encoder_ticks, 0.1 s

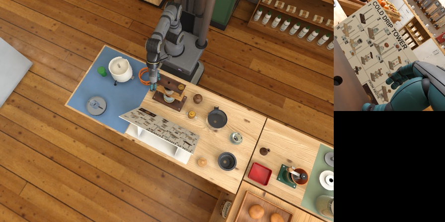R joints 5 0 15 76 5 67 -9, 482 102 274, 0 0 -100, 95 30 0, 51, tips 28 9 103, 17 72 106, 3 73 105. Torso joints 374. Base. Camera 849 397 1346, -23 -15 -96, -46 89 -3
2105,2053,2215,2914,2109,2807,1951,51,28,9,103,17,72,106,3,73,105,374,0,0,2048

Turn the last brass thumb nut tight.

2127,2019,2191,2952,2177,2814,1850,50,9,11,104,17,72,106,3,73,105,374,0,0,2048
